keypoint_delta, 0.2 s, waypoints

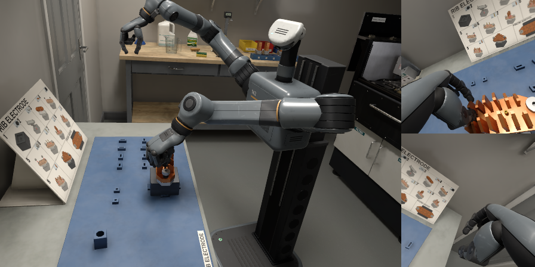R -258 274 1237, 1 100 0, -100 1 -3, 11, tips 17 27 123, 25 66 125, 6 44 75, -13 40 66. L -80 514 783, 2 99 14, 90 -8 43, 4, tips 16 -33 123, 25 -61 124, 6 -45 64, -13 -42 57. Base. Camera 650, 4 45 89, 100 -9 0

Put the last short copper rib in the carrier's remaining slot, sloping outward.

R500500500496500501505500501t500500500i500500500m500500500r500500500 L503508500492500498500499502t501491497i499507498m500500500r500500500 B500500500
